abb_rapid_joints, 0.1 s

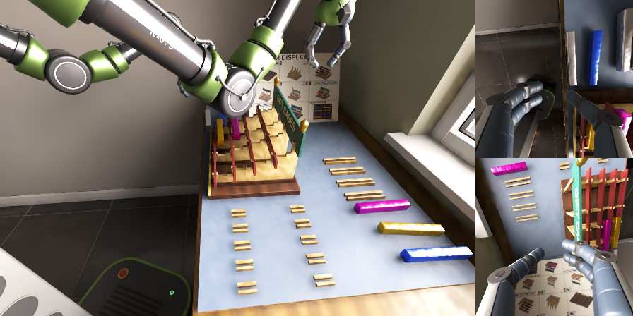R joints 31 41 99 -25 -105 -155, 561 -556 352, 0 0 -100, -35 94 0, 28, tips 0 -23 146, 12 22 147, -12 22 146. L joints -26 39 69 27 -83 132, 638 -100 168, -1 6 -100, 23 -97 -6, 36, tips 0 27 146, 12 -26 147, -12 -26 147. Torso joints 694. Base. Camera -108 -528 523, 73 24 -64, 31 -95 1
T_ROB_R: MoveAbsJ [30.6,41.3,98.8,-24.7,-105.4,-155.2], vmax, fine, tool0;
T_ROB_R: g_MoveTo 27.8;
T_ROB_R: Set_thumb [0.0,-23.1,145.6];
T_ROB_R: Set_index [11.5,21.6,146.8];
T_ROB_R: Set_middle [-11.5,21.9,146.4];
T_ROB_L: MoveAbsJ [-26.0,38.7,69.4,27.5,-83.4,132.2], vmax, fine, tool0;
T_ROB_L: g_MoveTo 35.6;
T_ROB_L: Set_thumb [0.0,27.1,145.9];
T_ROB_L: Set_index [11.5,-25.6,146.7];
T_ROB_L: Set_middle [-11.5,-25.6,146.7];
Set_torso [693.9];
Set_base [0.0,0.0,0.0];

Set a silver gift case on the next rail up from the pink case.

T_ROB_R: g_MoveTo 27.7;
T_ROB_R: Set_index [11.5,21.8,146.9];
T_ROB_R: Set_middle [-11.5,21.3,146.1];
T_ROB_L: MoveAbsJ [-26.5,43.7,61.1,24.9,-73.9,139.6], vmax, fine, tool0;
T_ROB_L: g_MoveTo 36.0;
T_ROB_L: Set_thumb [0.0,27.3,146.0];
T_ROB_L: Set_index [11.5,-25.9,146.8];
T_ROB_L: Set_middle [-11.5,-25.9,146.8];
Set_base [0.1,0.0,0.0];
